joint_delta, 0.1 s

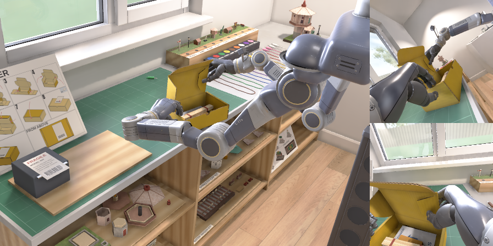R joints 11 18 -4 93 38 -53 11, 600 -135 898, 34 66 -67, 94 -23 25, 4, tips 15 41 121, 21 59 124, 4 61 124, -12 60 122, -28 62 109. L joints 12 44 -7 31 90 -93 -107, 562 66 826, 7 -75 -66, -3 66 -75, 15, tips 15 -31 125, 21 -62 126, 7 -61 125, -13 -62 121, -28 -65 109. Torso joints 547. Base. Camera -251 1116 1572, 51 -70 -50, -78 -62 6

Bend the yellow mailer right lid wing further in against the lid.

R498505498493500500499496t501506499i499493498m500498500r500498500l500499500 L496502494479487509495485t500500500i500500500m498519492r500500500l500500500 T499 B500500500
